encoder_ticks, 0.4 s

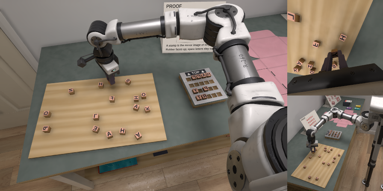R joints 21 95 -99 95 -85 80 -39, 721 238 67, 0 0 -100, 92 38 0, 19. Torso joints 661. Base. Camera 244 208 612, 55 -13 -83, -24 -97 0
2283,3134,916,3134,1076,2958,1610,19,661,0,0,2048

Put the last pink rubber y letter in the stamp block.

2462,3165,931,3264,1091,2955,1629,0,661,0,0,2048
